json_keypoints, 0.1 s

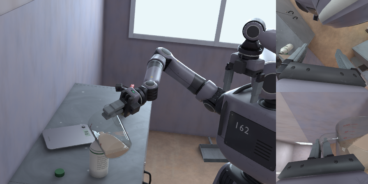R 594 -298 334, 99 9 -12, -9 -34 -94, 14. L 279 -9 453, 0 0 -100, 0 100 0, 94. Camera 1205 535 894, -60 -68 -42, -77 64 8
{"right": {"points": [475.5, -308.8, 349.0, 595.5, -291.8, 349.9, 592.6, -303.2, 318.1]}, "left": {"points": [279.5, -9.3, 572.8, 279.4, 47.6, 452.7, 279.4, -66.4, 452.8]}}

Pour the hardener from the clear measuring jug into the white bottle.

{"right": {"points": [474.8, -309.4, 350.1, 594.2, -294.8, 344.8, 592.5, -301.4, 326.0]}, "left": {"points": [279.1, -9.1, 572.9, 279.1, 47.8, 452.8, 279.1, -66.2, 452.9]}}
